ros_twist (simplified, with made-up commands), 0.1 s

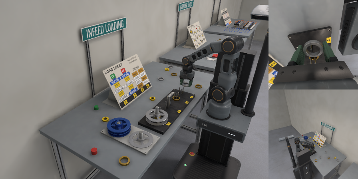R -24 -279 103, 0 1 -100, 0 100 1, 55. Base. Camera 1349 209 824, -72 -51 -48, -57 82 -1

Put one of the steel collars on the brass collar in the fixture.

twist: {linear: {x: 0.245, y: -0.041, z: 0.006}, angular: {x: 0.00, y: 0.00, z: 0.00}}
gripper: {position: 0.042}
cmd_vel: {linear: {x: 0.000, y: 0.000}, angular: {z: 0.00}}
